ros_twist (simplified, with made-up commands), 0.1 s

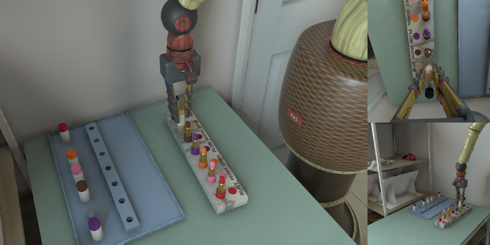R 507 -114 870, 0 0 -100, 100 -5 0, 21. Base. Camera 799 549 1480, -31 -68 -67, -91 42 0

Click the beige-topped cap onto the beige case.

twist: {linear: {x: 0.000, y: 0.001, z: 0.045}, angular: {x: 0.00, y: 0.03, z: 0.00}}
gripper: {position: 0.035}
cmd_vel: {linear: {x: 0.000, y: 0.000}, angular: {z: 0.00}}
